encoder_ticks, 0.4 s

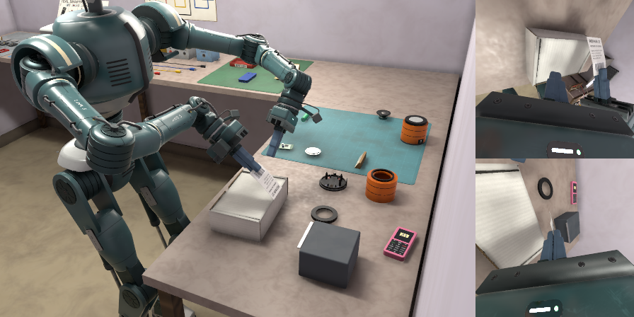R joints 75 24 -98 114 21 -86 5, 495 -30 162, 77 4 -64, 63 4 77, 0. L joints 68 39 -77 85 106 -70 38, 487 95 142, -14 -58 -81, 5 -82 58, 0. Torso joints 441. Base. Camera 924 -888 738, -42 76 -49, 89 46 -5
2902,2316,930,3350,2285,1071,2105,0,2826,2494,1174,3015,3257,1248,2480,0,441,0,0,2048

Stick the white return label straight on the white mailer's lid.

2874,2270,912,3389,2257,992,2152,0,2827,2494,1174,3015,3257,1248,2480,0,441,0,0,2048
